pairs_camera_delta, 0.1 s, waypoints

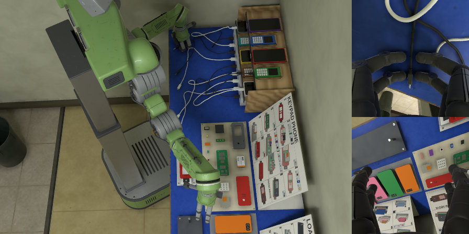R 122 322 1542, 6 46 88, 29 -86 43, 126, tips 18 -74 147, 18 74 147, -18 74 147, -18 -74 147. L 33 -380 2153, 7 46 88, 50 75 -43, 14, tips 18 15 130, 18 -15 130, -18 -15 130, -18 15 130. Base. Camera 2527, -6 -46 -88

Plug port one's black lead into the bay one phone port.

R: position x=+1 y=+0 z=+0 rotation rx=-0.1 ry=-0.3 rz=-0.7 index index_x=+0 index_y=+0 index_z=+0 middle middle_x=+0 middle_y=+0 middle_z=+0 ring ring_x=+0 ring_y=+0 ring_z=+0 | L: position x=-1 y=+1 z=+2 rotation rx=-0.1 ry=-0.3 rz=-0.2 grip=-7 thumb thumb_x=+0 thumb_y=-4 thumb_z=+1 index index_x=+0 index_y=+4 index_z=+1 middle middle_x=+0 middle_y=+4 middle_z=+1 ring ring_x=+0 ring_y=-4 ring_z=+1 | base forward=+0 left=+0 turn_left=+0.0
